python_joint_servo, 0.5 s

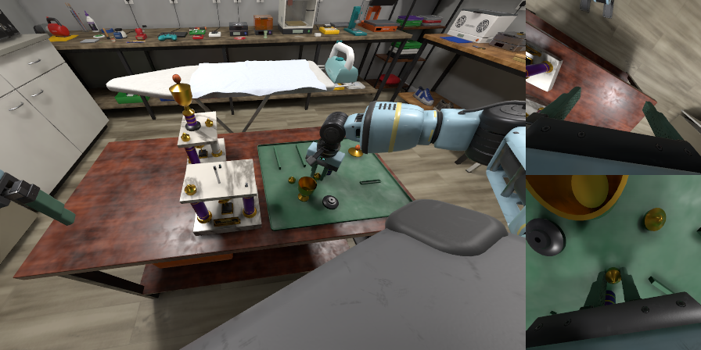R joints 117 65 -105 97 85 -71 94, 502 -405 19, 1 -1 -100, 86 51 0, 25. L joints 128 54 -79 111 -81 103 -122, 477 265 246, 0 0 -100, 0 100 0, 110. Torso joints 339. Base. Head -26 49. Camera 206 -34 516, 59 -28 -76, -44 -90 0
right.servo_j([2.040, 1.128, -1.832, 1.701, 1.475, -1.239, 1.633])
right.gripper.move(0.025)
left.servo_j([2.227, 0.936, -1.382, 1.929, -1.415, 1.802, -2.125])
left.gripper.move(0.110)
torso.move(0.339)
base.move(0.000, 0.000, 0.000)
head.move(-0.451, 0.859)

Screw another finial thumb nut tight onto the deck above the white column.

right.servo_j([2.170, 1.164, -1.799, 1.757, 1.546, -1.384, 1.628])
right.gripper.move(0.019)
left.servo_j([2.223, 0.936, -1.384, 1.929, -1.418, 1.799, -2.125])
torso.move(0.341)
